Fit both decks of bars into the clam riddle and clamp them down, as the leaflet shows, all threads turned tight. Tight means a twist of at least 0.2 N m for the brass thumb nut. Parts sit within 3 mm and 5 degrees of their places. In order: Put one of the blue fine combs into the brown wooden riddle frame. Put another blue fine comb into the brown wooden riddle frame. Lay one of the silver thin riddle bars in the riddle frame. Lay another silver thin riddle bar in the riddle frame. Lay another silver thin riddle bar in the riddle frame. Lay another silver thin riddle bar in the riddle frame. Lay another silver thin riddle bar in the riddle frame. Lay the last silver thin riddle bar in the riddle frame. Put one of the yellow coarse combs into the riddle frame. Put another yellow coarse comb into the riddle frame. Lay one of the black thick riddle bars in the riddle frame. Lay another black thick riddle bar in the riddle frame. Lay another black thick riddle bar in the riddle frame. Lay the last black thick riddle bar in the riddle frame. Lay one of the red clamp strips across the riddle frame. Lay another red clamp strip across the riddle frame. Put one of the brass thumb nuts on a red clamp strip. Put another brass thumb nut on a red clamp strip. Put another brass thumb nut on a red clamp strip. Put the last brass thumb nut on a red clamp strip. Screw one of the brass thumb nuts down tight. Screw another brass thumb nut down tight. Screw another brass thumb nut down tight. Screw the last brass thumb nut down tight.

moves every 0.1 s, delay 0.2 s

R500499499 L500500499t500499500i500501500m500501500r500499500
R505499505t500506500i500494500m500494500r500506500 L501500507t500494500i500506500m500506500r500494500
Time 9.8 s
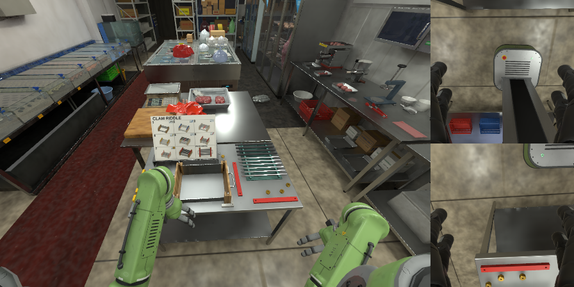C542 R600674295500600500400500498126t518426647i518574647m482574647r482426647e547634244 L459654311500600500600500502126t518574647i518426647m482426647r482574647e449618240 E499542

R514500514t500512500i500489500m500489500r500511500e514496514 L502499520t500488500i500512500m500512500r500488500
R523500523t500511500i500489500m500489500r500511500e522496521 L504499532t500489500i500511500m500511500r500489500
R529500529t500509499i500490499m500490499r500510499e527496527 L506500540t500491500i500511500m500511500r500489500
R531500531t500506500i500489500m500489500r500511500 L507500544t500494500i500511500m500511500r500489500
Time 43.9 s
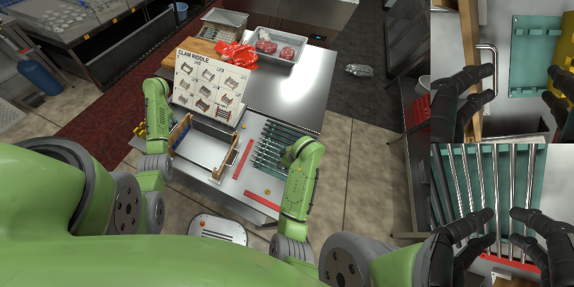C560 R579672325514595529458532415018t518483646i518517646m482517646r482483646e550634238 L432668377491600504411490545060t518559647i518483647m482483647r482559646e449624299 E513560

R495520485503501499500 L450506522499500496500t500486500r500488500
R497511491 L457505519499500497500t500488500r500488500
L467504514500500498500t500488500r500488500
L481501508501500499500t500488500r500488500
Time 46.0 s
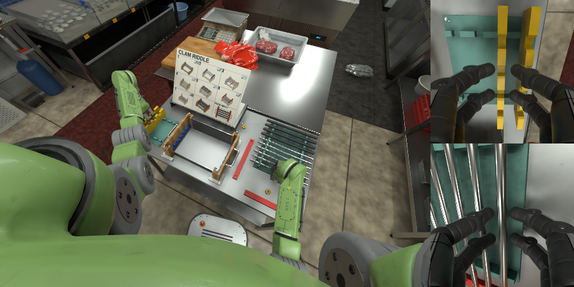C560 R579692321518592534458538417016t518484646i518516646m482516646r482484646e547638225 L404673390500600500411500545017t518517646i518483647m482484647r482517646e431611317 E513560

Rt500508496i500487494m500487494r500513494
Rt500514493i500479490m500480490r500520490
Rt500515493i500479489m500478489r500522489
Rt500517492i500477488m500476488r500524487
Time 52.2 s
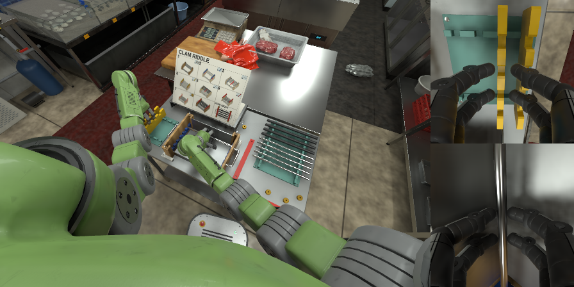C560 R491690372532571563468570437012t518486645i518514646m482514646r482486645e518627274 L405673390500600500411500545017t518517646i518483647m482483647r482517646e432611317 E513560

R514471483498500501500t500499501i500501500m500501500
R530467482497500501500t500498501i500502500m500502500r500498501
R539467482496500502500t500498501
R541469481495501502500i500502501m500502501
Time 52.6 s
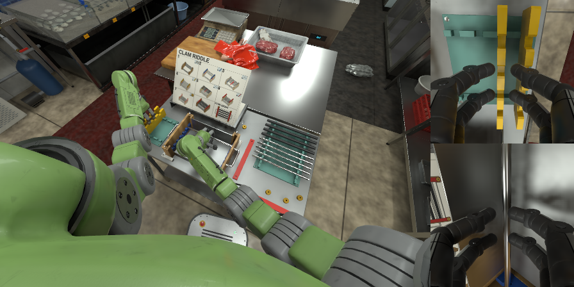C560 R494681367531573562467569435014t518485646i518515646m482515646r482485646e526632266 L405673390500600500411500545017t518517646i518483647m482483647r482517646e432611317 E513560

R542471480495501501500
R543474479495501501500
R546481478495501502500
R548489477495501502500
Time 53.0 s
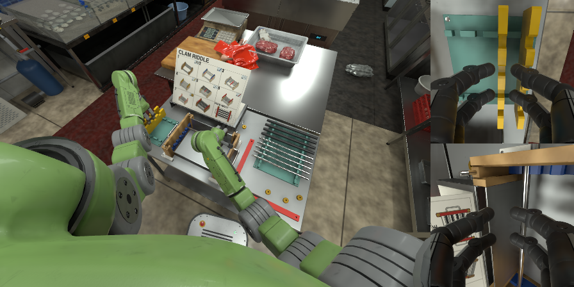C560 R509670360528577557465564431017t518484646i518517647m482517647r482484646e533634260 L404673390500600500411500545017t518517646i518483647m482483647r482517646e431611317 E513560

R549498476495501502500
R549506476494500502500r500499501
R549512477494500502500
R548515477495501502500
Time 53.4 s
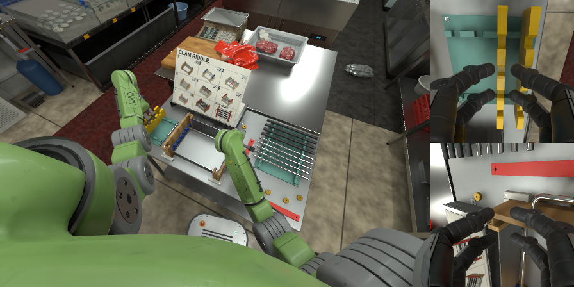C560 R529665350525582552463557427017t518484646i518517647m482517647r482484646e543636250 L404673390500600500411500545017t518517646i518483647m482483647r482517646e432611317 E513560

R547516477495501502500
R546516477495500502500
R546516477495500502500
R546516477495501502500
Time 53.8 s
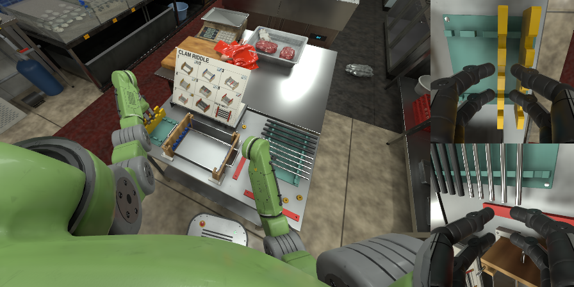C560 R549671340522587545461550423018t518484646i518517647m482517647r482483647e549637239 L404673390500600500411500545017t518517646i518483647m482483647r482517646e431611317 E513560

R546516477495501502500
R544516478495500502500
R537513482496500501500
R527510486497500500500
